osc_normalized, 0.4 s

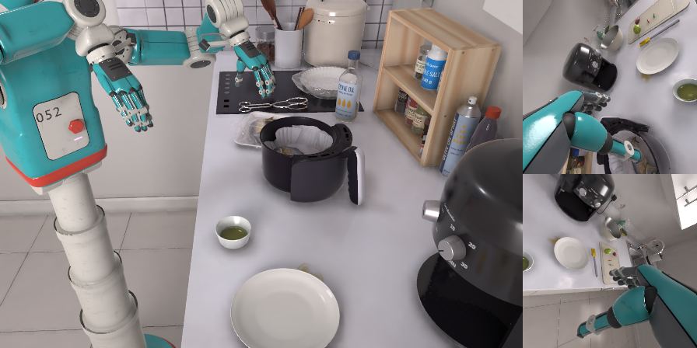R 299 32 360, 0 0 -100, 100 0 0, 63, tips 10 -8 81, 14 69 82, 3 70 83, -8 70 80, -19 69 68. L 290 311 306, 0 0 -100, -100 0 0, 63, tips 10 8 81, 14 -69 82, 3 -70 83, -8 -70 80, -19 -69 68. Camera 866 -283 696, -55 59 -59, 74 68 0

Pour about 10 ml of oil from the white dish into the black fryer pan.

[0.000, -0.002, -0.218, 0.000, 0.000, 0.000, -1.00, 0.000, 0.000, 0.000, 0.000, 0.000, 0.000, 0.000, 0.000, 0.000, 0.000, 0.000, 0.000, 0.000, 0.000, 0.000, -0.005, -0.002, -0.211, 0.000, 0.000, 0.000, -1.00, 0.000, 0.000, 0.000, 0.000, 0.000, 0.000, 0.000, 0.000, 0.000, 0.000, 0.000, 0.000, 0.000, 0.000, 0.000]
